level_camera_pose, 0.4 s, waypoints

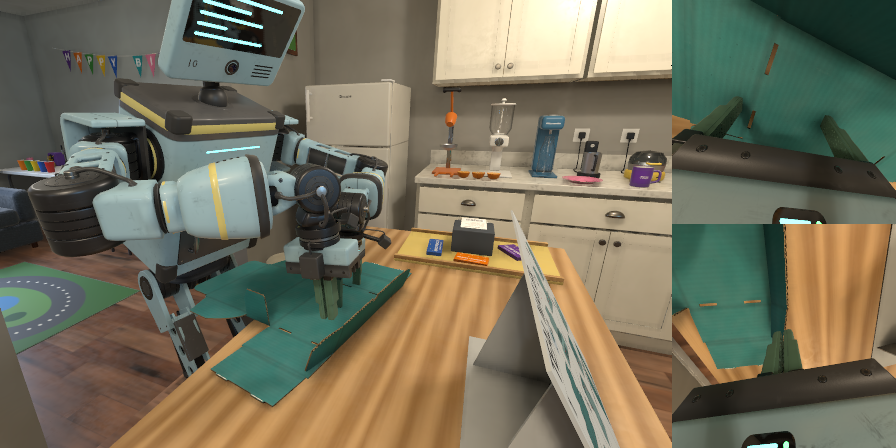R -15 312 510, 10 99 -3, 91 -10 -40, 3. L 25 409 758, -1 100 0, -41 0 -91, 110. Base. Camera 1274, 0 30 95, 100 1 0
R496578377510599497591490460003 L506602440499600500459500409110 B500500500

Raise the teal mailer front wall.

R498582395504600499592496460072 L507605440498600500460499408110
